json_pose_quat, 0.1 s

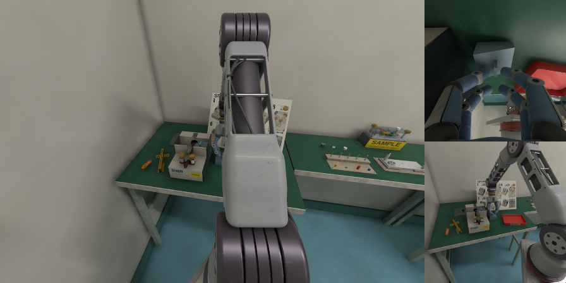R 614 -374 863, -22 38 -90, -87 -50 0, 17, tips 18 -16 146, 18 17 146, -18 13 146, -18 -13 146. Base. Head -50 37. Camera 270 123 1388, 51 -62 -60, -77 -64 0
{"arm": {"position": [0.614, -0.374, 0.863], "rotation": [0.113, -0.843, 0.488, 0.195], "gripper": 0.017, "thumb": [0.018, -0.016, 0.146], "index": [0.018, 0.017, 0.146], "middle": [-0.018, 0.013, 0.146], "ring": [-0.018, -0.013, 0.146]}, "base": [0.000, 0.000, 0.000], "head": [-0.881, 0.642]}

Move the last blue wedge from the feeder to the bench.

{"arm": {"position": [0.615, -0.374, 0.881], "gripper": 0.023, "thumb": [0.018, -0.019, 0.146], "index": [0.018, 0.019, 0.146], "middle": [-0.018, 0.019, 0.146], "ring": [-0.018, -0.019, 0.146]}}
